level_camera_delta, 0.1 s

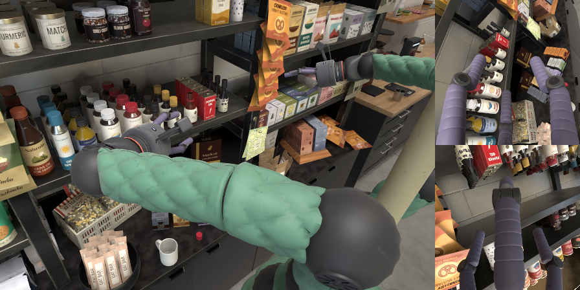R 274 414 937, -86 40 31, -24 21 -95, 82. L -74 377 547, 37 29 88, 81 35 -46, 62. Camera 1203, 3 60 80, 100 -5 0

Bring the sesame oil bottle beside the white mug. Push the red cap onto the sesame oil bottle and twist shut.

R472518501515501491500 L507569524486489499492
